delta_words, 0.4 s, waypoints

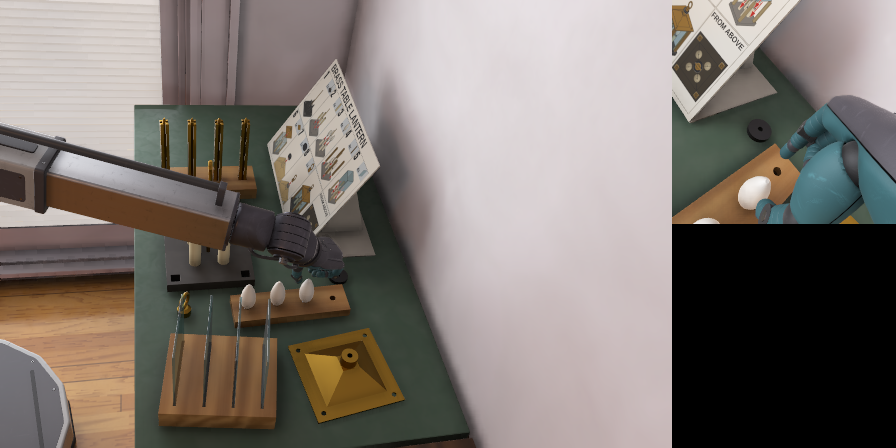R 98 1012 949, -10 99 12, 79 0 62, 24, tips 15 18 122, 15 77 123, 7 36 86, -9 31 78, -18 32 70. Base. Camera 1906, 10 67 73, 99 -15 0

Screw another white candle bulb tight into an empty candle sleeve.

R down 32 away 3 tipaway 0 close 7t501505500i500494500m500500500r500500499l501500500 B500500500
